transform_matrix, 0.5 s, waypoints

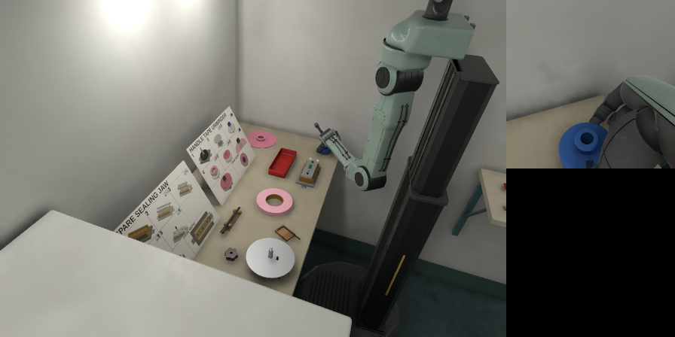R 282 -459 23, 38 -38 -84, -71 -71 0, 44, tips 19 12 149, 21 98 150, 8 53 80, -13 48 72. Camera 220 1140 1052, 22 -76 -61, -95 -30 3
matrix: 0.594 -0.707 0.385 0.282 -0.594 -0.708 -0.382 -0.459 0.542 -0.001 -0.840 0.023; gripper: 0.044; thumb: 0.019 0.012 0.149; index: 0.021 0.098 0.150; middle: 0.008 0.053 0.080; ring: -0.013 0.048 0.072

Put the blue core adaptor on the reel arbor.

matrix: 0.596 -0.706 0.382 0.314 -0.594 -0.708 -0.382 -0.428 0.540 0.001 -0.842 0.063; gripper: 0.029; thumb: 0.022 0.050 0.142; index: 0.024 0.061 0.142; middle: 0.008 0.054 0.076; ring: -0.013 0.050 0.068
